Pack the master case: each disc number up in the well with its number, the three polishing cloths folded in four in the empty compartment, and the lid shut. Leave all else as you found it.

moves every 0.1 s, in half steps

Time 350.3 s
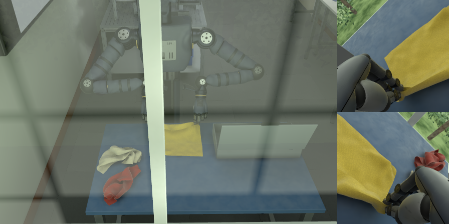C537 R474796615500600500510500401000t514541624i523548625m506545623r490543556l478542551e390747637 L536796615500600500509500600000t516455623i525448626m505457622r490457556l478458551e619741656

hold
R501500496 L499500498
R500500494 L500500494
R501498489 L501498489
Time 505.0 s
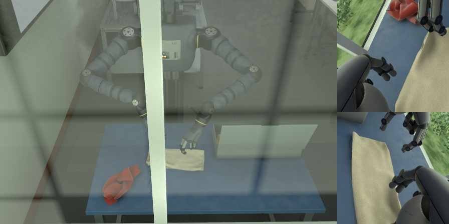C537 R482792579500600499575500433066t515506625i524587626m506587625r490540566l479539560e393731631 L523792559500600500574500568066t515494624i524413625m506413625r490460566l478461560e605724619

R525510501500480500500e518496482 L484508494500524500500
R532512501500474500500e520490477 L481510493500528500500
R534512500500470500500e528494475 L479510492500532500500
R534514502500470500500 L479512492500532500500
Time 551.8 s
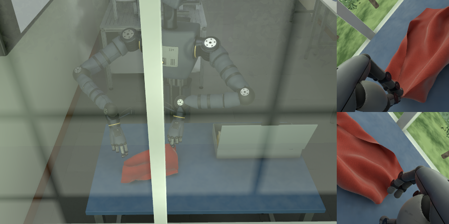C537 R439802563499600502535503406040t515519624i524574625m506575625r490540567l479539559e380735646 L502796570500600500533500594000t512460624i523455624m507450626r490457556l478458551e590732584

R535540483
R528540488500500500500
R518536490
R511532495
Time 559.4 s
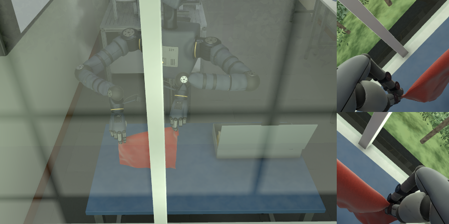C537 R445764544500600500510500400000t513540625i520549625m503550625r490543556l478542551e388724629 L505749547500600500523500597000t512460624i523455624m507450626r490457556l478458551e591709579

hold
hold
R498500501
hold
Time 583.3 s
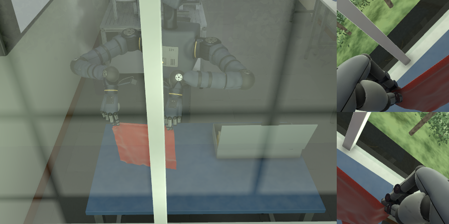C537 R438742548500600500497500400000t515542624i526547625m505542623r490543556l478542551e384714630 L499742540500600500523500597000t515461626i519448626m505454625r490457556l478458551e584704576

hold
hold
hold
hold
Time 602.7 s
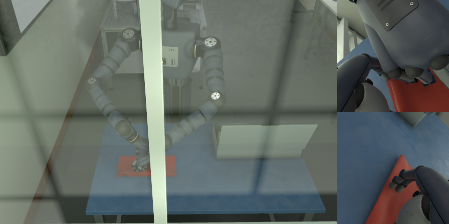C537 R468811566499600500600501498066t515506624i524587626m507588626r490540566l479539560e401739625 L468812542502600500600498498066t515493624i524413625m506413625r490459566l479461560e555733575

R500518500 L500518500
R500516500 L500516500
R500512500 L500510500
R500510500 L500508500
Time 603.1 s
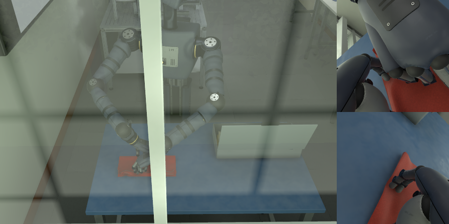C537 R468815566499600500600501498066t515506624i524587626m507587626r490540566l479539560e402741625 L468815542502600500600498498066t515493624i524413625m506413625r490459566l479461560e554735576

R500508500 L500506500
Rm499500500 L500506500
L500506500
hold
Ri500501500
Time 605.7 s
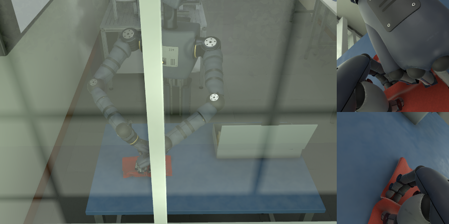C537 R469815566499600499600501498021t515528624i524564625m506563625r490540566l479539560e403742625 L468815542501600500600499498014t515469625i524441626m506439625r490459566l479461560e553735576

Rt500505500i500496500m500495500 Lt500495500i500505500m500504500
Rt500505500i500496500m500495500 Lt500495500i500506500m500505500
Rt500505500i500496500m500496500 Lt499495500i500506500m500505500
Rt500505500i500496500m500495500 Lt499494499i500506499m500505500
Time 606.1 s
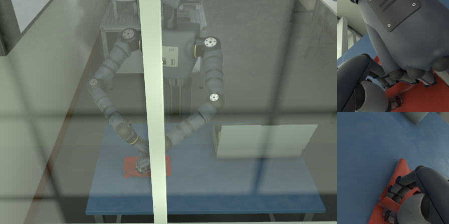C537 R468815566499600499600501498011t515532625i524559625m506558625r490540566l479539560e403742625 L468815542501600500600499498004t515465625i524446626m506445625r490459566l479461560e553735576

Rt500505500i500496500m500495500 Lt500493500i499507499m500505500
Rt500506499i500495500m500495500 Lt500497499m500505500
Rt500507499i500495500m500495500 Li499502499m500506499
Rt500507499i500495500m500494500 L502508499t500495499i499503499m500505499
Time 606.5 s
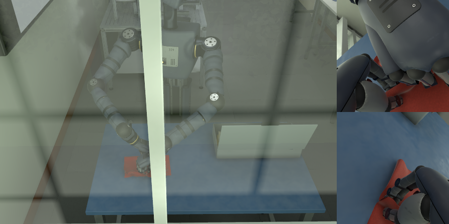C537 R469815566499600499600501498005t515535625i524555626m507554626r490540566l479539560e403742625 L468815542501600500600499498002t515466625i525448626m507449626r490459566l479461560e553735576

Rt500502500i500494500m500499500 Lt501483495i497507497m499505497r500500499l500500499
Rt500502499i500494499 Lt502472490i496513495m499509494r500500497l501500497
Rt500505499i500494499m499499499 Lt504465485i495517493m498513492
Rt502516495i498494497m499493497r500500499l500500499 Lr500500497l501499497
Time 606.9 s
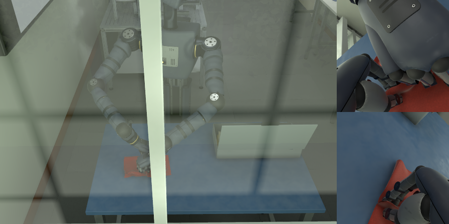C537 R469815566499600499600501498003t514534625i525551626m507553625r490540566l479539560e403742625 L468815542501600500600499498000t515463625i525447626m508448626r490459563l479461557e553735576

Rt503526491i496490496m499488495r500500497l500500497 Lr500500497l501500497
Rt504533486i495487494m499485493 Lm496514492l500500498
Ri496486493r500500497l501500497 Lr500500497l500500498
Ri497485493r500500497l501501498 Lt503465485i492517493m496515492l500500498
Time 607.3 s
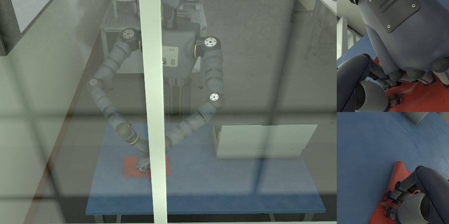C537 R469815566499600499600501498000t513536625i523551625m504551625r490540562l479539556e403742625 L468815543501600500600499498000t515463625i527449626m506448626r490460560l479461554e553735576

Rm500486492l501501498 Lr500499497l500499498
Ri496486494r500500497l500500498 Ll500499498
Rl500500498 Li496518492m497515491r500499498
Rr500501497l500500498 Ll500499499
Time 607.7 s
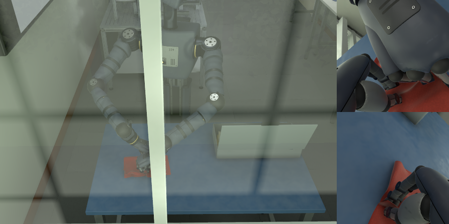C537 R468815566499600499600501498000t514536625i520552626m507550625r490540559l479540554e403742625 L467814543501600500600499498000t514463626i524448626m507449626r490459557l479460552e553735576

Rl500501498 Lr499499499
Rr500501498l500501498 Ll500499499
Ri500485493r500501498 Lr500499499
Rr500501499l500501499 Lr500499499
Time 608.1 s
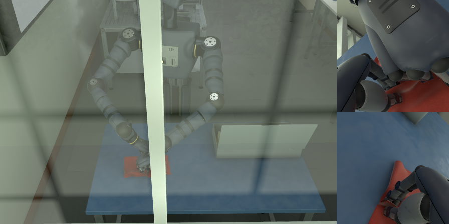C537 R468815566499600499600501498000t514536625i525550625m507550625r490541556l478541551e403742625 L468814543501600500600499498000t514463626i525448626m507448626r490458556l478458551e553735576

Rr500501499
Ri494488495r500502499
Ri493489495
R498506501
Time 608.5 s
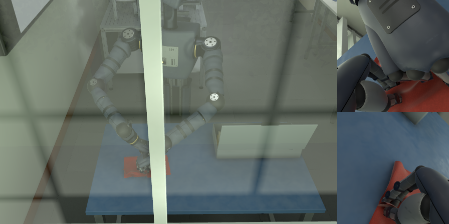C537 R468815566499600499600501498000t514536625i525550625m507550625r490543556l478542551e403742625 L468814543501600500600499498000t514463626i525448626m507448626r490457556l478458551e553735576

R498504501 L501506498
R498500501i496487494 L501502498
R498498501 L501498498
R498492501 L502494499
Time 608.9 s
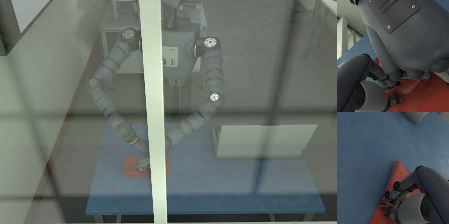C537 R468814566499600499600501498000t514536625i526549625m507550625r490543556l478542551e402741625 L468814542502600500600498498000t514463626i525448626m507448626r490457556l478458551e554735576

R499488502501500498500i494489495 L502490499499500502500
R499484502 L502484499
R501482502 L500480500e507484494
R501476502i495488494 L500476500e506480492
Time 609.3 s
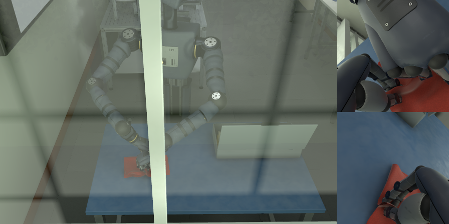C537 R468811566500600500600500498000t514536625i525549625m507551625r490543556l478542551e401740625 L468811542501600500600499498000t514463626i525448626m507448626r490457556l478458551e555733575

R501472502 L501472502e508480493
R499468502 L501466502e513478494
R501464504i494489495 L501464502e513476494
R501462504 L501464504e513478494
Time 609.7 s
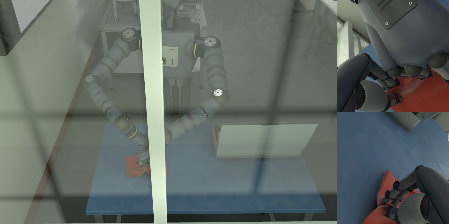C537 R468803567500600500600500498000t514536625i525550625m507551625r490543556l478542551e399737625 L468803543500600500600500498000t514463626i525448626m507448626r490457556l478458551e558728573

R501462504 L501462504e511478495
R500464506i496487494 L502462506e511478495
R500462506 L502462506500502500500e511476495
R502462508 L500464506e509478495
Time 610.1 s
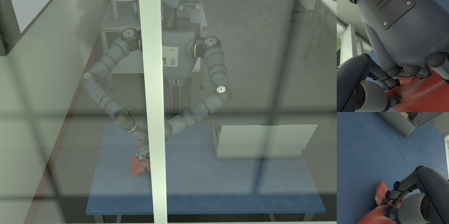C537 R468795568500600500600500498000t514536625i525549625m507551625r490543556l478542551e396733625 L468795544500600499600500498000t514463626i525448626m507448626r490457556l478458551e560723572

R502462508500502500500 L500462506e509478495
R502464508 L500462506500502500500e507480496
R502464508500502500500 L500464508e510480497
R503464511500504500500 L499464511500504500500e508480498
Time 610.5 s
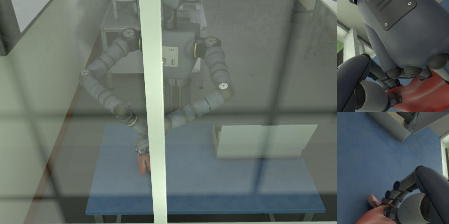C537 R469788569500600499600500497000t514536625i525549625m507551625r490543556l478542551e393729626 L468788545500600499600500497000t514463626i525448626m507448626r490457556l478458551e562718571

R504466513502506499500 L500466513502506499500e506484498
R505468517502508499500 L499466519502508499500e503484497
R506470521500510500500 L501468523500512500500e510484499
R510470526500514500500 L498470528500516500500e504488499
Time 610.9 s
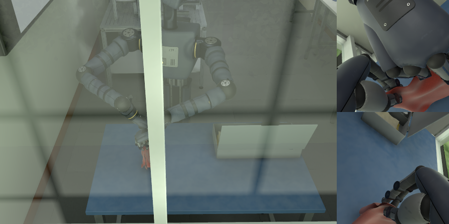C537 R470780573500600500599500489000t514536625i525549625m507551625r490543556l478542551e390725628 L468780550500600500599500489000t514462626i525448626m507448626r490457556l478458551e564715571

R514472531499518498500 L497472532500518500500e499490498
R512474534499520498500 L496474537501520502500e499490498
R513474536500520500500 L497476539500520500500
R515476535500522500500e483476512 L498476540500520500500
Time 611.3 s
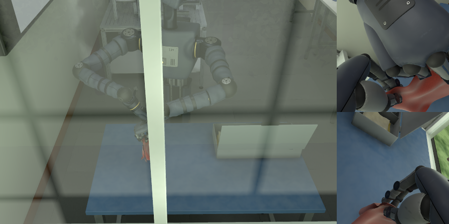C537 R473774581500600499597500475000t514536625i525549625m507551625r490543556l478542551e386722631 L467775558500600499597500475000t514462626i525448626m507448626r490457556l478458551e564712571

R515480537502522499500 L498480542502522499500
R513484538502522499500 L498482542502522499500
R515486537500522500500 L496484543500522500500
R513488538500522500500 L497488545500522500500
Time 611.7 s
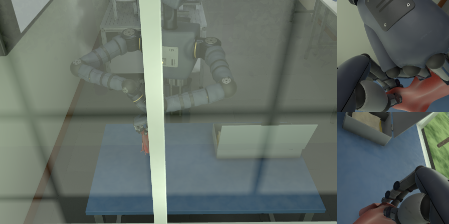C537 R476771589500600499591500459000t514536625i525549625m507551625r490543556l478542551e383718633 L467771567500600500591500459000t514462626i525448626m507448626r490457556l478458551e564712571

R513492538502522499500 L497492547500522500500
R516494539502522499500 L499494546502522499500
R516494539500522500500 L499494546502522499500e489498499
R513494536501518502500 L498494542500520500500e491492498
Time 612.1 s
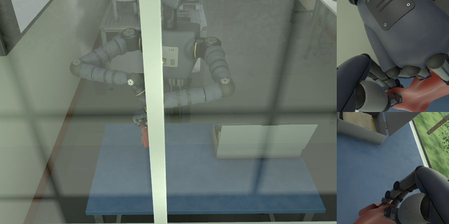C537 R479770597500600500584500445000t513536625i525549625m507551625r490543556l478542551e382719635 L466770577500600500583500445000t514462626i525448626m507448626r490457556l478458551e562712571

R509496531501516502500 L498494536500516500500
R509496522500514500500 L498496528500512500500
R507496515500510500500 L499498519500510500500
R505498509 L499498511
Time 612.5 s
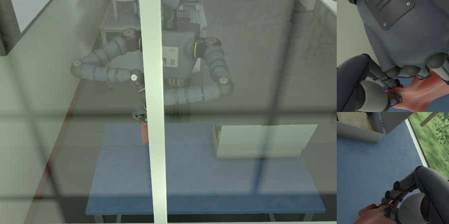C537 R480769601500600500579500438000t513536625i525549625m507551625r490543556l478542551e382721634 L466769582500600500579500438000t514462626i525448626m507448626r490457556l478458551e561711570

R503500503500502500500
L500500500
hold
hold
hold
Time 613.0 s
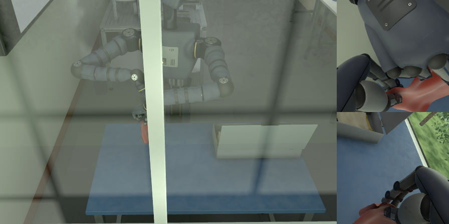C537 R481769601500600500578500437000t513536625i525549625m507551625r490543556l478542551e383721634 L466769583500600500578500438000t514462626i525448626m507448626r490457556l478458551e561711570

R501500502
hold
hold
R501500502
hold
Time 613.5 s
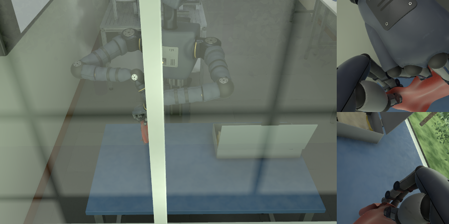C537 R481769602500600500578500438000t513536625i525549625m507551625r490543556l478542551e383721634 L466769583500600500578500438000t514462626i525448626m507448626r490457556l478458551e561711570

hold
hold
hold
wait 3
B500500503
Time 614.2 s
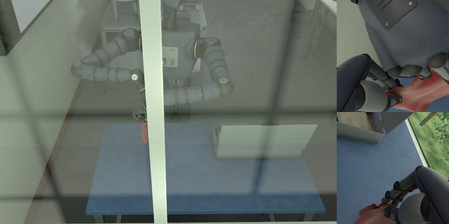C537 R481769602500600500578500438000t513536625i525549625m507551625r490543556l478542551e383721634 L466769583500600500578500438000t514462626i525448626m507448626r490457556l478458551e561711570

B500500512
B500500525
L504500499 B500500538
B500500549
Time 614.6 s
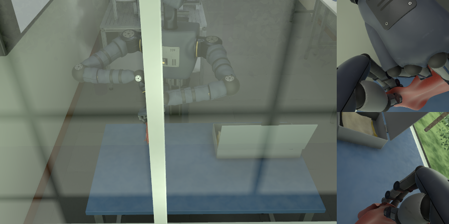C537 R488769600500600500583500444000t513536625i525549625m507551625r490543556l478542551e386721626 L475769580500600500583499445000t514462626i525448626m507448626r490457556l478458551e568711574

R504500501 B500500559
R504500501 L502498499 B500500566
B500500572
B500500576
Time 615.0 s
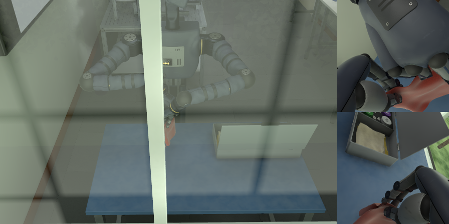C537 R506769598500600500593500462000t513536625i525549625m507551625r490543556l478542551e400721604 L497769576500600500593500463000t514462626i525448626m507448626r490457556l478458551e589711589

B500500577
R501500502500498500500 B500500577
B500500574
B500500569
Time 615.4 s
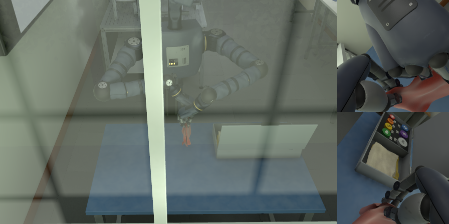C537 R525769601500600500599500485000t513536625i525549625m507551625r490543556l478542551e421721583 L522769577500600500599500484000t514462626i525448626m507448626r490457556l478458551e608711610

B500500562
B500500554
B500500544
B500500532
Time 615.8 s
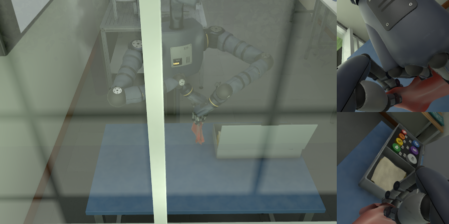C537 R538769605500600500600500500000t514536625i525549625m507551625r490543556l478542551e439721570 L538769581500600500600500500000t514462626i525448626m507448626r490457556l478458551e619711628

L498500499 B500500519
R496500499502502499500
L496500499
R496500501500500500500
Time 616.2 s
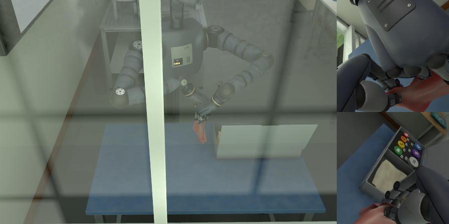C537 R539769605500600500600500502000t514536625i525549625m507551625r490543556l478542551e443721568 L540769581500600500600500502000t514462626i525448626m507448626r490457556l478458551e621711632

hold
hold
hold
R500500500 L500500500
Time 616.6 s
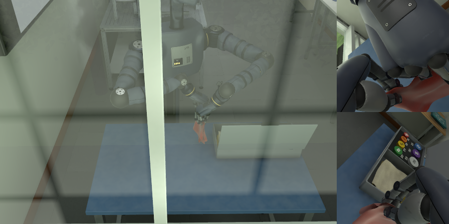C537 R539769605500600500600500502000t514536625i525549625m507551625r490543556l478542551e443721568 L540769582500600500600500502000t514462626i525448626m507448626r490457556l478458551e621711632

hold
hold
hold
hold
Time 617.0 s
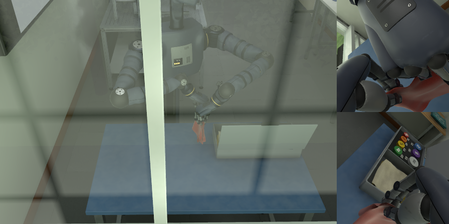C537 R539769605500600500600500502000t514536625i525549625m507551625r490543556l478542551e443721568 L540769581500600500600500502000t514462626i525448626m507448626r490457556l478458551e621711632

hold
hold
hold
hold
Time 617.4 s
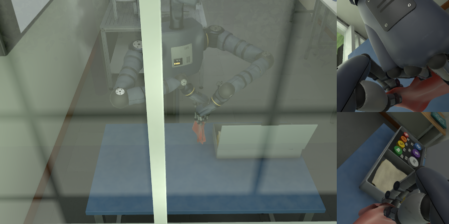C537 R539769605500600500600500502000t514536625i525549625m507551625r490543556l478542551e443721568 L540769581500600500600500502000t514462626i525448626m507448626r490457556l478458551e621711632

hold
hold
hold
hold
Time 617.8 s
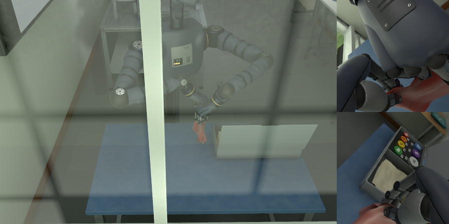C537 R539769605500600500600500502000t514536625i525549625m507551625r490543556l478542551e443721568 L540769582500600500600500502000t514462626i525448626m507448626r490457556l478458551e621711632

hold
hold
hold
hold
hold
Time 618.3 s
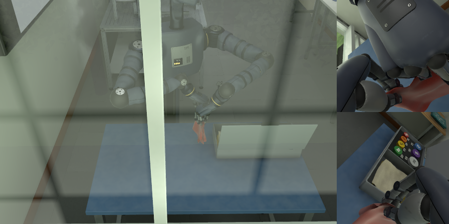C537 R539769605500600500600500502000t514536625i525549625m507551625r490543556l478542551e443721568 L540769582500600500600500502000t514462626i525448626m507448626r490457556l478458551e621711632

hold
hold
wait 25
R511504501 L511504501
R521508502 L521508502
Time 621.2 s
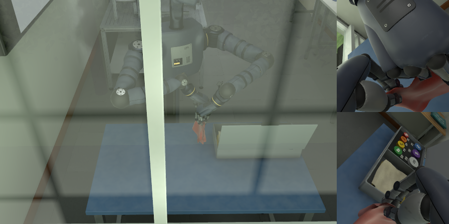C537 R540770605500600500600500502000t514536625i525549625m507551625r490543556l478542551e443722568 L541770582500600500600500502000t514462626i525448626m507448626r490457556l478458551e621711633

R537514504500502500500 L534514502500502500500
R547516503 L544516501
R551520501500502500500 L549520502501502502500
R549522502 L547524503
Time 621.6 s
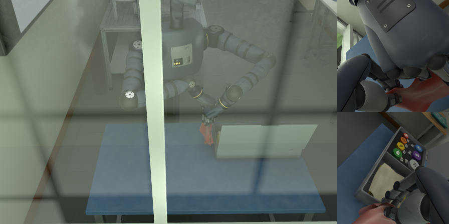C537 R549773606500600500600500501000t514536625i525549625m507551625r490543556l478542551e453725568 L549773582500600500600500501000t514462626i525448626m507448626r490457556l478458551e625714637

R547526503 L545526503
R545530503 L545528503e514508519
R545532505 L547532503
R547532503 L547534503
